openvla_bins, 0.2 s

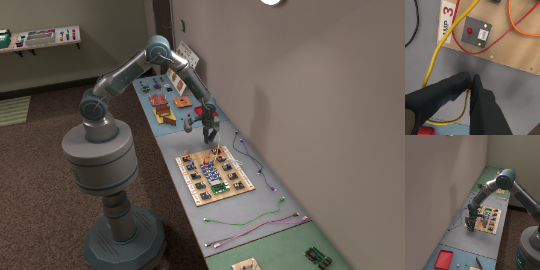R 28 31 1714, -1 75 67, -94 22 -27, 7. Base. Camera 1063, -3 -81 -58

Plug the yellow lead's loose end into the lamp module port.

127 135 133 128 128 128 16 128 128 128
